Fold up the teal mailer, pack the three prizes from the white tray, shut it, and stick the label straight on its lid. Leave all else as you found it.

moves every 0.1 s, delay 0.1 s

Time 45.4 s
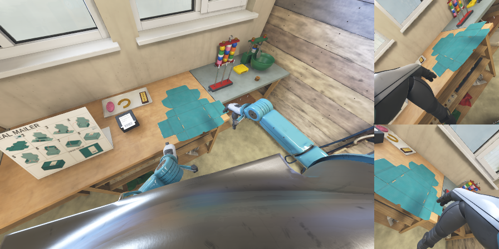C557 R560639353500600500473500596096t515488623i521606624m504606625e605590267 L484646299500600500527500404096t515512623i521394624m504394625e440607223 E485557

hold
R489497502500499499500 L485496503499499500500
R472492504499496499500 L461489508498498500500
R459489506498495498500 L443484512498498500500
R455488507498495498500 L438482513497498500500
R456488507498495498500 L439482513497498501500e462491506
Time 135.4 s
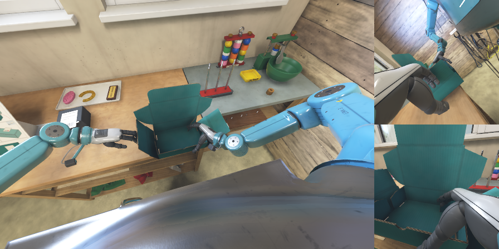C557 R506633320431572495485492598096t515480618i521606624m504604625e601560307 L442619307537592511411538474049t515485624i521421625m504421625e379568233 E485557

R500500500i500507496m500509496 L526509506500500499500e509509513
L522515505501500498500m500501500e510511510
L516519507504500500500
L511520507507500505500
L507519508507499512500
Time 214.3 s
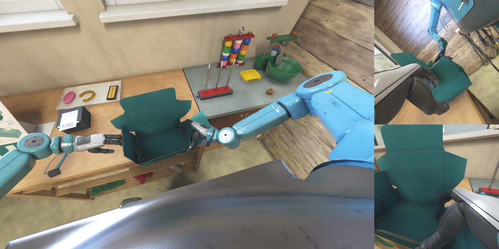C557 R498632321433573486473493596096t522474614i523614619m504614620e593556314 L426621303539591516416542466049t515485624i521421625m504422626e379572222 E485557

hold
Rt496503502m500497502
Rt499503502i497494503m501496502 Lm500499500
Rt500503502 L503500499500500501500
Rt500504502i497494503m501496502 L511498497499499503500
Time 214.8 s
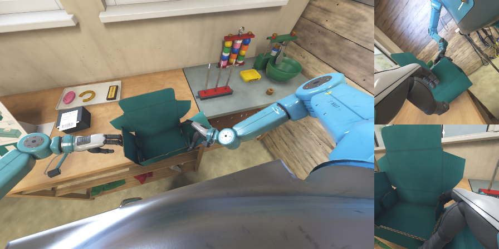C557 R498632321432572488473490596096t515478617i524612621m503612622e593557314 L426621303539591516416542466048t515485624i521421625m504422625e379572222 E485557

Rt500504502i496493503m501496502 L520496496498499504500m500498501
Ri496494502 L527494500
Rt501500500i496495502 L529494506
Ri496496501 L529499509
Rt501498499i496497501m501498501 L528504510
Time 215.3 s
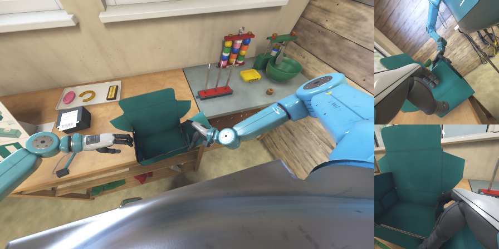C557 R498632322432572488473490596096t515482619i525610622m503609624e594557313 L436619302535593514415538465048t515485624i521421625m504422625e379572223 E485557

L526511509501500498500e510513513
Rt500498499 L521517509502500498500m501498500
Rt501500500 L514521509504500502500i500496500
L509522509506500508500
Ri496503497m501505496 L505520509506499515500i500497500
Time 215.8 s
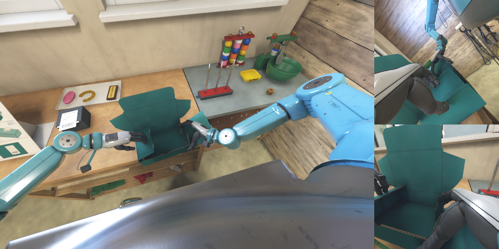C557 R498632322432572489473490596096t515479618i525610622m503609624e593557314 L448625307536592517415540466049t515485624i521422625m505421625e384578229 E485557

Ri496496502m501498501 L503518510505498520500i500498501
L501516511504497522500m499500500
Rt500499500i496494503 L500515511504496521500t499497501i500501501
L499512511504496519500t499496500m499501500
L499509509503496515500i500503500
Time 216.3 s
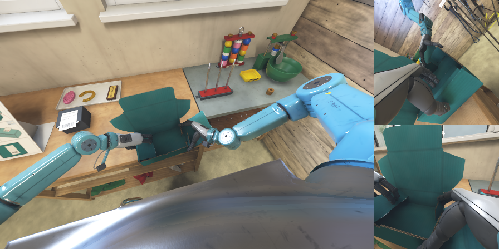C557 R498632322432572488473490596096t515479618i525611622m503610624e593557314 L448634312504596526407513465054t516488624i521418626m504420625e386579235 E485557

L498505506502497509500t499495500i500503500
L499502502501499503500i499503500m500501500
Lt499495500i499503500
Rt500502501i496496502m502497501 Li499503499
Li500504499
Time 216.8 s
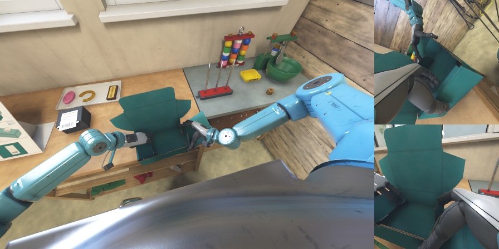C557 R498632322432572489473490596096t515478618i525609623m502609624e593557314 L447636315489595529408501462051t515487625i521419626m504421625e388580237 E485557

L496503506501501502500t499495499
Rt500501500i496496501 L493506511502501504500
Ri496498501m502500500 L493507510501500505500t500495499i500504500
Ri496496502m502497501 L494506506500499505500
L495505503499499505500
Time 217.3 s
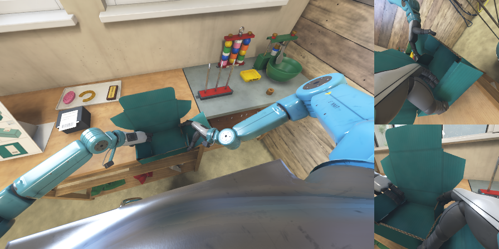C557 R498632322432572489473490596096t515480618i525610623m502608625e593557314 L445638317486594530407498463047t515483624i521422625m504421625e389581238 E485557

L496505503498499504500t500499500
L496504502499499503500t500502501i500501500
L495502501t500503501
L496501500t500503500i499500500
L496501500t500502500
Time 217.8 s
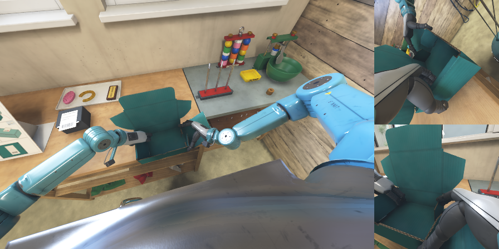C557 R498632322432572489473490596096t515479618i525608623m503608625e593557313 L443639318480594529408492461046t515483624i521423625m504421625e390581239 E485557

L497501500
L497501500500500499500i500501500
L497500500501501497500
L497500500501501496500
L497500499501501496500
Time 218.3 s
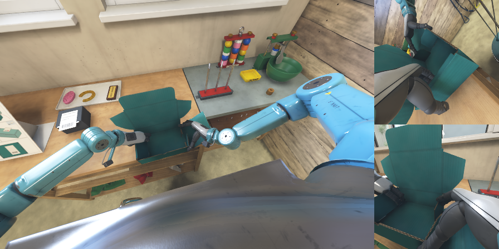C557 R498632322432572489473490596096t515479618i525608623m503608625e593557313 L442639318481594530408494462049t515485624i521421625m504421625e389580238 E485557

L498501499502502496500
L498501499502502495500
L497500499502502494500
L497500499502502494500i500503500
L497500500502502495500
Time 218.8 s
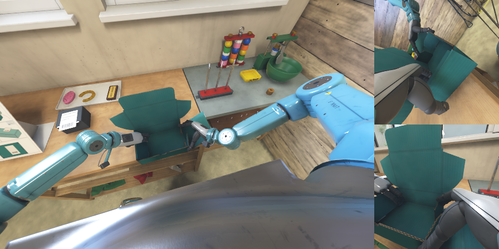C557 R498632322432572489473490596096t515479618i525608623m503608625e593557313 L441639318491594533407503465049t515485624i521420625m504421625e387579236 E485557

L498501500502502495500
L499500500502502495500
L499500500501502496500i500504499
hold
hold
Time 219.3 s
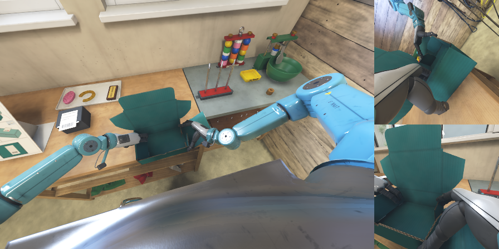C557 R498632322432572489473490596096t515479618i525608623m503608625e593557313 L441639318500593536406513468049t515485624i521421626m504421625e385578234 E485557

hold
hold
hold
hold
hold
Li500503500
hold
hold
hold
Li500503500
hold
hold
hold
Li500503500
hold
hold
hold
hold
hold
hold
hold
hold
hold
Li500502500
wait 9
Li500502499
hold
hold
hold
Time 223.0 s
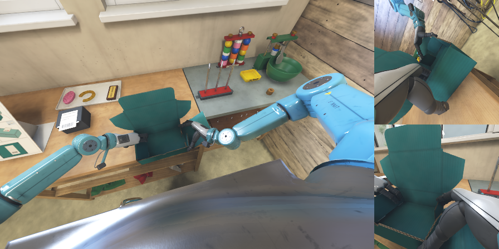C557 R498632322432572489473490596096t515479618i525608623m503608625e593557313 L441639318501593536406513469049t515485624i521421625m504421625e385578234 E485557

Li499502500
hold
hold
Li500503500
hold
hold
hold
hold
Li500503500
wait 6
Li501502500
hold
hold
hold
hold
Li499503500
hold
hold
Li500502500
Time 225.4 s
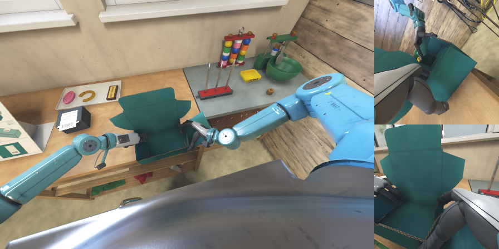C557 R498632322432572489473490596096t515479618i525608623m503608625e593557313 L441639318501593536406513469049t515485624i521422626m504421625e385578234 E485557

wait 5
L502501500498498506500t500503500i500499500m500498500
L503500501496496511500i500498500
L503499502497496509500m500498500
Li500499500
hold
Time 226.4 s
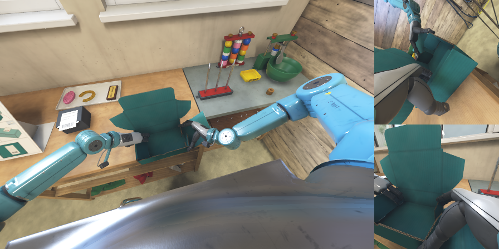C557 R498632322432572489473490596096t515479618i525608623m503608625e593557313 L441639318490594533407502465053t515488624i521419626m504419625e386579237 E485557

hold
Li500500499
hold
L500501500499500502500t501495500m500505500
L501501501498498505500i500500501
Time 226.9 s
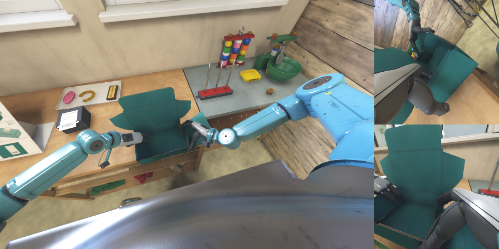C557 R498632322432572489473490596096t515479618i525608623m503608625e593557313 L441639318489594532407501464054t515488624i521418625m504419625e387579237 E485557

L502501501498497506500m500501500
L501500501498498505500t500496500m500499500
Lt500496500m500498500
Lt500496500
Lt500496500i500500499
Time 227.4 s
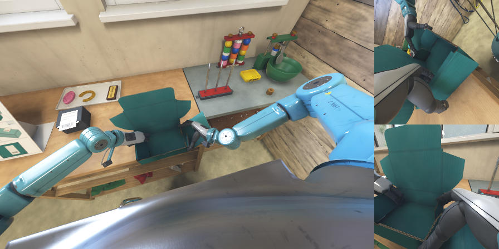C557 R498632322432572489473490596096t515479618i525608623m503608625e593557313 L441639318481594529408493462047t515482624i521418626m504420625e388580239 E485557

Lt500496500
hold
L499500500501500499500t500497500
L499500500501501497500t500497500
L498501500501501496500t500497500
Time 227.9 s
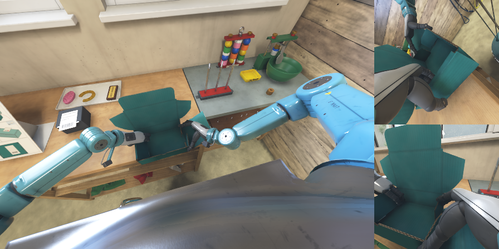C557 R498632322432572489473490596096t515479618i525608623m503608625e593557313 L441639318482594530408494462043t515477624i521417625m504420625e388580239 E485557

L498501500501501497500t500497500
L499501500501501498500t500497500
L499501500501502497500t499497500
L498501499502502495500t499497500
L497500499502502494500t500497500
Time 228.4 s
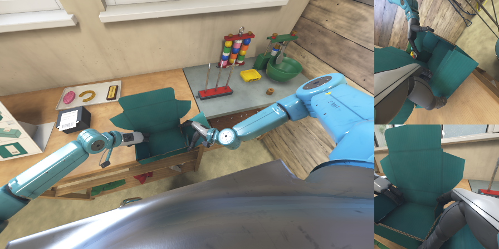C557 R498632322432572489473490596096t515479618i525608623m503608625e593557313 L441639318488594532407500464039t516473624i521417625m504419625e387579237 E485557

L498500499502502495500t500497500
L498500500502502495500t500497500
L498501500502502495500
L498500500502502496500t500496498i500505500m500503499
L499500500501501497500t502483493i499515499m500508498
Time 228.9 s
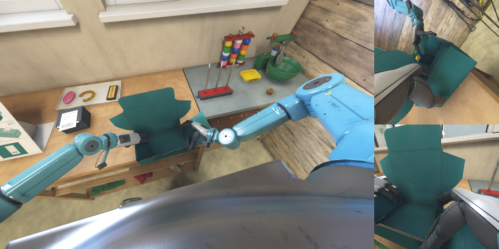C557 R498632322432572489473490596096t515479618i525608623m503608625e593557313 L441639318498593536406510468036t515469625i521417625m504419625e385578235 E485557

L500500500500500499500t503471487i499524497m500512497
Lt504469485i499523495m500512497
Lt504471486i500518495m500509498
L504499501t504478489m500507499
Lt504480491i500510497
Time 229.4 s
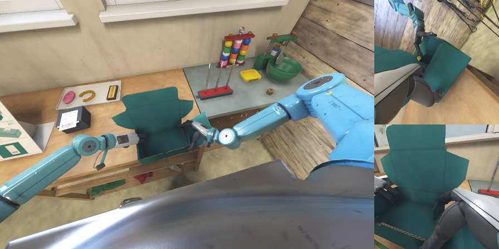C557 R499632322432572489473490596096t514479618i526608623m502607625e594557313 L440640317500593536406512468004t515454619i521436623m504432622e385577234 E485557

L504499501502501499500t504482492
L504499500511503498500t503486495i500507499m500502500
L504500498520504497500t502489496i500505499m500501500
L503502497524505498500t502492497i500503499
L502503497524505499500t502493497i499502499m501500500
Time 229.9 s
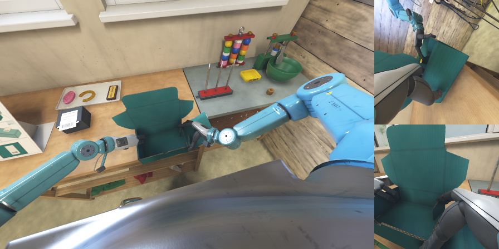C557 R499632322432572489473490596096t514479618i526608623m502607625e594557313 L440640318503587549405518473005t515454621i521436624m504433623e384578230 E485557

L501505498517503501500t501489496i499503499m500502500
L501506498510502502500t498489496i500502500m500501501e512515485
L501509498
L501511498t496490497
L501511498t498489496i500504500
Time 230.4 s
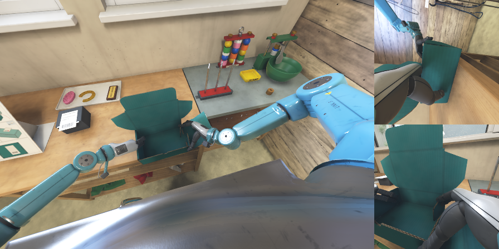C557 R498632322432572489473490596096t514479618i526608623m502607625e593557314 L439640318505574567405523481008t519457622i521434624m504434624e387582223 E485557

L501511498504503501500
Li500504499
hold
hold
L501510497t498495498i500502500
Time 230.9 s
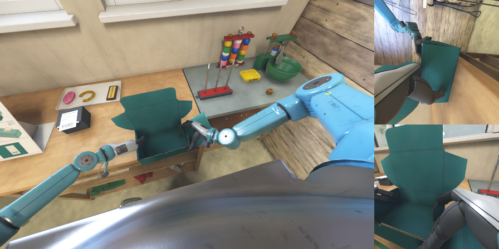C557 R498632322432572489473490596096t515479618i526608624m502607625e593557314 L439640319503572569404521482008t520457623i520434624m504434624e386582223 E485557

L501507497t499500500i500500501m500500499
L501504497504501498500t500501500i500499500m500499500
L500500497508502500500t500502500i500499500m500498500
L500498497511503502500t500502500i500498500m500497501
L499499497512504502500t499502500i500498500m500496500
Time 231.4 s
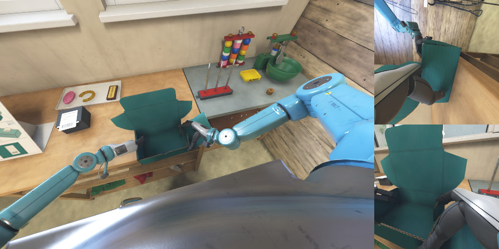C557 R498632321432572489473490596096t515479618i526607624m502606625e593557313 L439639318503571570404523482012t520459623i520432624m504433624e387583221 E485557

L499502497t497516501i500490501m500491501
Ri495502499m502505497 L499506497t496526500i501483500m500488500
Ri495507495m502509495 L500510498t496525500i501482500m500491500
L500513498t497512500i502486500m500497500
Ri497506496m501506498 L499514498m500502500
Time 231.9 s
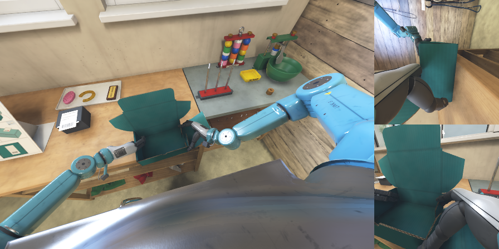C557 R498632321432572488473490596096t515480618i525609623m503608623e593557314 L438639318504565576404523486049t516482624i520415625m504420625e391587217 E485557

Ri497504497m502504499 L499516498
Ri496503498 L499516498i501501500
R499501502499500500500t500499500i495502499 Lt500499500i500503500
Li500504500
Ri494500500m503500500 Li500505500
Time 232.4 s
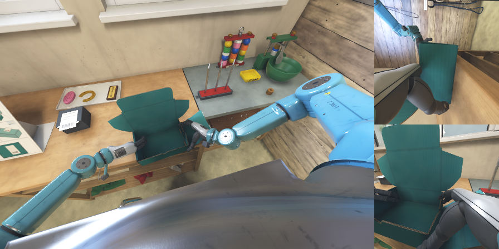C557 R498633321432572487473491596096t515480618i524615618m503616620e593557314 L438639318506567574404525485054t515485624i522409625m504422625e391587218 E485557

Ri493500500 Li500505500
Rm503499500 Li500504501
Ri493500500 Li500503501
Ri492500499m503499500 L500515499505501503500i500503501
Rm504499501 L499514499
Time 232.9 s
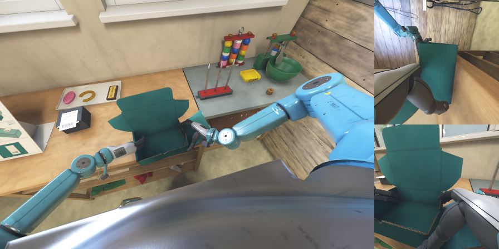C557 R498633321432572487472491596096t515479618i523615619m503616620e593557314 L438639318505566575404524485050t515484624i522415626m504422625e390586218 E485557

Ri492499499m504498501 L497508498506503501500
Ri491500499 L495503497506504499500i499502500
Ri491500499 L495506497
L496510498
Ri490501499 L497515498
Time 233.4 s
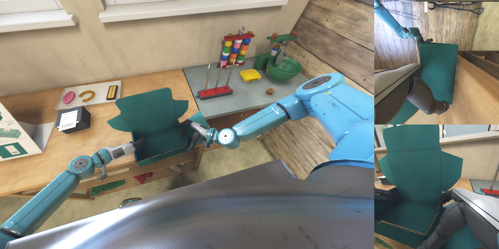C557 R498632321432572487471491595096t515479618i523613619m503615620e593557314 L438639317507565576404526487050t515484624i520416626m504422625e392588216 E485557

Rm504499501 L497519497
Ri489501499 L497519497i501501499
Ri489502498m505499500
R499501502500500500500i488502498 L499501501500500499500t500502501i501497500m500497501
L499501501500500500500t500502500
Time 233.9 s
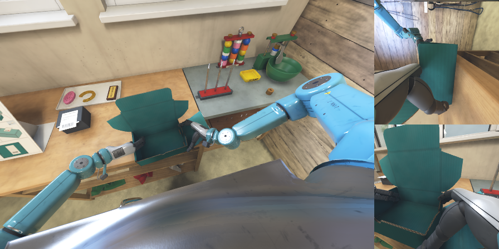C557 R497633321432572487471490595096t515479618i523613620m503615621e592557314 L437639318508565576404526487049t515484624i521416625m504422625e392588216 E485557

Lt500502500i501496500m500498500
Ri488502498m506499501 Li501498500
R501501501i489502497m507499501
L501502501502501500500
hold
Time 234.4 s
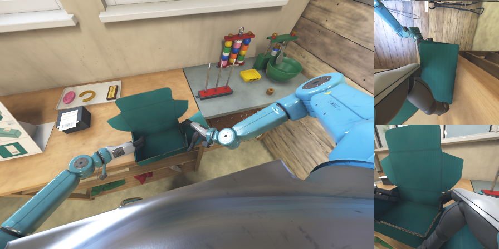C557 R497632321432572487470490595096t515479618i521614620m502615620e593557314 L438639318508566575405526486055t515486624i522412625m504420625e392588216 E485557

Rm508498501 L500502500i499501500
R500502502i489501498 L499501499
R500503503 L498500499
R500504504i488501498 L497500499
Rm509498501 L497501499i500501500
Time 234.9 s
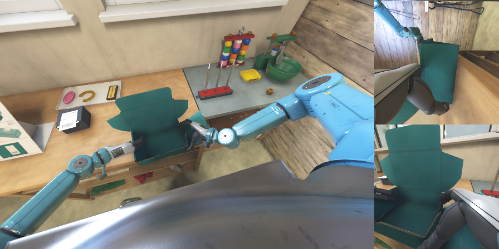C557 R497632321432572487471489595096t515479618i522614619m503615620e593557314 L437638318508565575405527487055t515486624i521412625m504420625e392588216 E485557

R499505503 L497502499
L497504499
Rm509497502 L498505500i500502501
L499506500
L498508501i500503501
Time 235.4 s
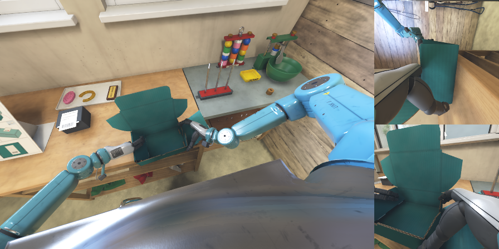C557 R497632322432572488471488595096t515479618i522614619m503615620e592558314 L436638318508565575405527486055t515486624i521412625m504419625e392588216 E485557

Ri486501499 L498509501m501501500
L498509502
Rm509497501 L497510502i501502500m500501501
Rm510496501 L497509501
hold
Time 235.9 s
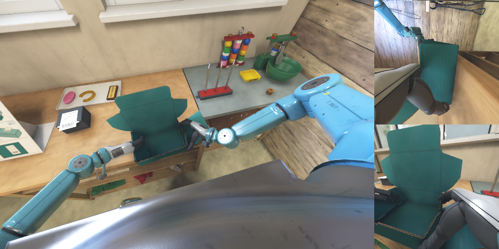C557 R497633322432572488471488595096t515479618i522615620m503616620e592558314 L437639318508566575405528486054t515486624i521414626m504420626e392588216 E485557

Ri485500497 Li501501499m500501500
Rm510496501
Rt500502501i493497501m504497501 L498507501t500497500i500498499m500502499
R500504502t500506502i497495502m502497501 L500501500504501504500t500496500i500498500m500501499
R500504503t500510503i498492503m501496501 L502497500504501505500t500496500e494494500
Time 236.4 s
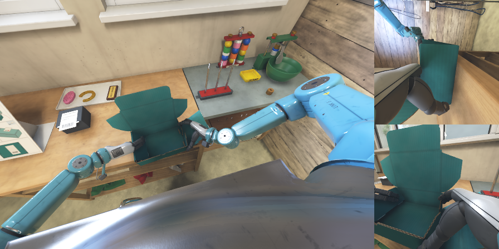C557 R497632322432572488471488595096t515480619i523614620m503615620e592558314 L437639318508566575405527486054t515485624i521413625m504420626e392588216 E485557

R500504503t500512504i498489504m500495501 L504497501500499506500t500496500
Rt500511503 L505499501495496505500t500496500e483482514
R500504502t500516504i497487504m500494501 L506498502493494504500m500501500e486484515
Ri496489503m500496501 L506498502492494504500t500497500m500500501e494493511
R500503502t499509502i496493502m501498501 L505498502492494504500t500497500e505505504
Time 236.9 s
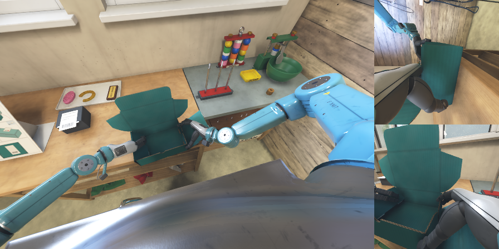C557 R497633323432572487471489595096t516488622i525606623m503610621e593558314 L438638318498571570404517479049t515480624i521411625m504420625e386581221 E485557

Rt499504501i496498501m501500501 L503501502491493505500e513515498
R500503503t499501500i496500500m501501500 L501503503490492506500t500497500m500500499
Rt499499499i496501499m501501500 L501503503490493507500
Rt499497499i496502499m501502500 L500503502492494506500t500497500
Ri496501500m501501501 L500503502495496504500
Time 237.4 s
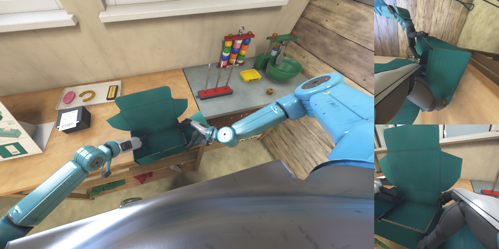C557 R497633323432572487471490595096t516488621i525606623m503611621e593557314 L439638318482581556406503466045t515476624i521411625m504420625e391587222 E485557

Ri496503499 L499503501498498502500t500497500
Rt500499500i496500500
Rt500499500i496500500m501500500 L498501500t500498500
L498501500501501498500t500498500m500500501
Rt500499500i496501500 L498501500501502497500t500498500
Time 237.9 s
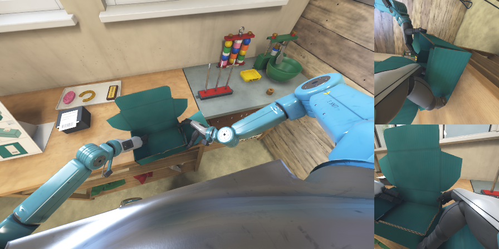C557 R497633323432572487471489595096t515484621i525607623m503612622e593557314 L439639318479582554407500463042t516473624i521411625m504419625e393589223 E485557

L498501499501503497500t499498500
L498500500502503496500t499498500
Ri496503498 L498500500502503496500t500498500
Ri496500500m501499501 L498501500501503496500t500498500
L498501500501503496500t500498500
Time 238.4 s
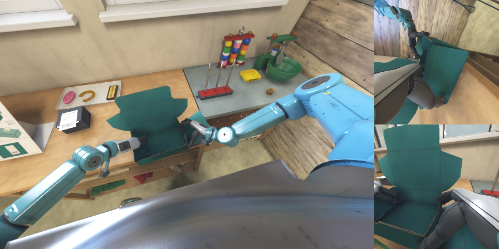C557 R497633323432572487471489595096t515483620i525608623m503613622e593557314 L438639318487581557405508468040t515470624i521411625m504418626e390585223 E485557

R500502501 L499500500502502497500t500498500
L499501500501502497500m500501499
L499501500t500503500i500502500
Lt501492497i499509500m500505499
Lt502478491i499519499m500510498
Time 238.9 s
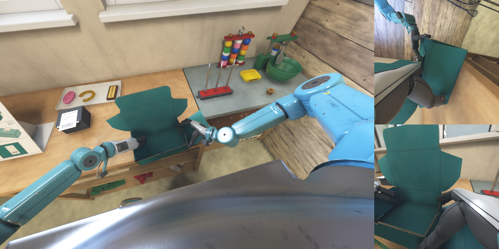C557 R497633323432572487471489595096t515483620i525608623m503613622e593557314 L438639318493581559405513472039t515469624i521412625m504418625e387582223 E485557

L500500500t504467484i499526497m501514497
Rt500501500i496499500 Lt504471486
Lt503476489i500515497m500509498
Lt503478490i500509498m500507499
Lt503477489i500509497m500506499
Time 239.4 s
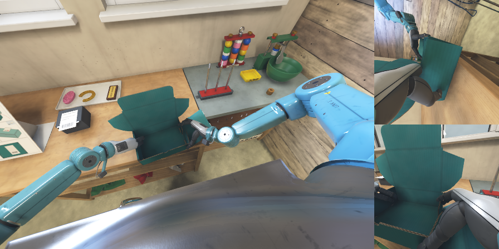C557 R498633323432572488472489595096t514484620i524608623m502613622e593557314 L437640317492581558405512471004t516453619i521435623m504433622e387582223 E485557

L504499500501501499500t502482493i500506499m500504500
L504500500t502486495i500504499m500503500
L504502500t501489496i500502500m500502500
L503503500t501491496i500501499
L503504500t501492496i500500499m500502499
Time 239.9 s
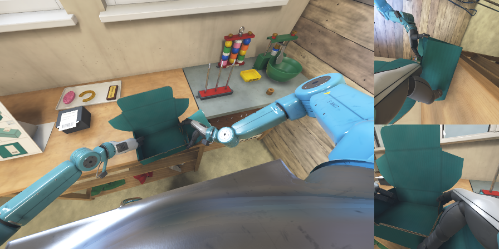C557 R497633324432572488472489595096t514484620i524608623m502613622e593557314 L437640318492581559405512471004t516453621i521433624m504433624e387582223 E485557

L503506500t501493497
L503507500i500499500m500501499
L502508501t501494498i500499501
L502510501
L502511501t502495499
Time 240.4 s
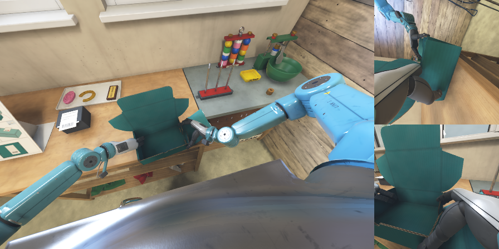C557 R497633324432572488472489595096t514484620i524608623m502613622e593557314 L437641318493581559405513471006t514454621i521432624m504433623e387582224 E485557

L502511501t502493498i500501500m500500501
Lt502493497
Lt502490496i500503499m500503500
hold
Lt503491497
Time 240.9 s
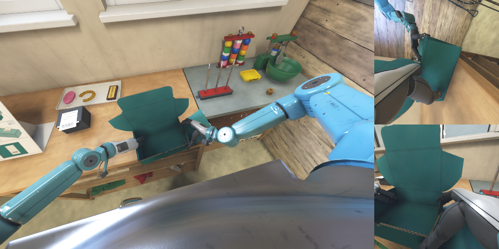C557 R497633324432572488472489595096t514484620i524608623m502614622e593557314 L437642318494581558405514471006t514455622i521433624m504433624e387582225 E485557

Li500501500
Lt502493498m500501500
Lt501498499
L501509501t500501500i500499500m500499500
Lt500501500i500498500m500499500
Lt500501500i500497500m500498500
Lt500502500i500497500m500497500
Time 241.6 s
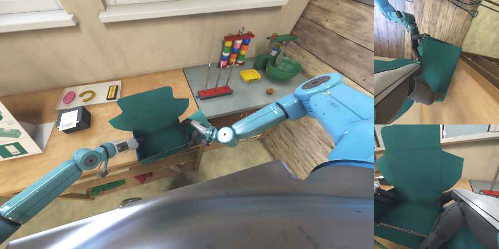C557 R497633324432572488472489595096t514484620i524608623m502613622e593557314 L437642318494581558405514471009t513457622i521432624m504433624e387582225 E485557

Lt500508500i500493500m500494500
Lt501525501i500484501m500488501
Lt502531501i500476501m500483501
Lt501529502i500474500m500481501
Lt501522500i500470495m500481500
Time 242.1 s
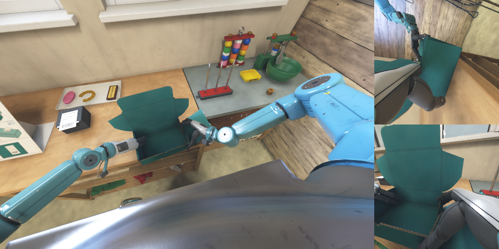C557 R497633324432572488472489595096t514484620i524608623m502613622e593557314 L437642318495581558405514472043t514477624i521416625m504421625e387582225 E485557

Lt500518500i500474492m500482500
Lm500489500
Lt500507500i500499500m500496500
Li500509505m500502500
Li500511506m500503500
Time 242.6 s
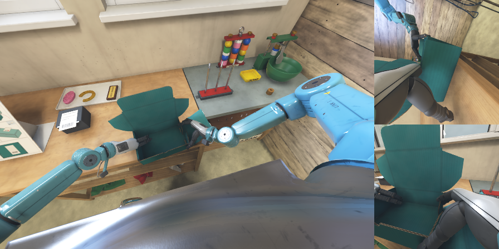C557 R497633324432572488472489595096t514484620i524608623m502613622e593557314 L437642318495581558405514472096t515504624i521383618m504398625e387582225 E485557

Li500509504
Li500506502
L500507500
L500506500i500502501
L500504500
